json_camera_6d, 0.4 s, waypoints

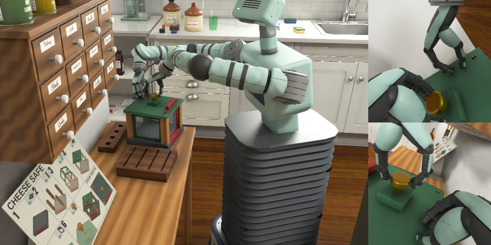R -184 -121 1693, 29 92 27, -49 39 -78, 14, tips 12 26 105, 18 52 105, 3 52 105. L -131 -119 1621, 0 89 45, 100 -2 4, 35, tips 12 -16 104, 18 -64 106, 3 -63 105. Base. Camera 1583, 0 -89 -45
{"right": {"position": [-0.184, -0.121, 1.693], "rotation": [0.823, -0.098, -0.560, -0.485, 0.390, -0.782], "gripper": 0.014, "thumb": [0.012, 0.026, 0.105], "index": [0.018, 0.052, 0.105], "middle": [0.003, 0.052, 0.105]}, "left": {"position": [-0.131, -0.119, 1.621], "rotation": [-0.041, -0.453, 0.891, 0.999, -0.018, 0.037], "gripper": 0.035, "thumb": [0.012, -0.016, 0.104], "index": [0.018, -0.064, 0.106], "middle": [0.003, -0.063, 0.105]}, "base": [0.000, 0.000, 0.000]}

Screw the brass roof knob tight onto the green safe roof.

{"right": {"position": [-0.183, -0.117, 1.698], "rotation": [0.820, -0.100, -0.563, -0.485, 0.398, -0.778], "gripper": 0.015, "thumb": [0.012, 0.026, 0.104], "index": [0.018, 0.052, 0.105], "middle": [0.003, 0.056, 0.108]}, "left": {"position": [-0.131, -0.119, 1.622], "rotation": [0.284, -0.439, 0.852, 0.959, 0.124, -0.256], "gripper": 0.013, "thumb": [0.014, -0.026, 0.103], "index": [0.018, -0.055, 0.104], "middle": [0.003, -0.059, 0.104]}, "base": [0.000, 0.000, 0.000]}
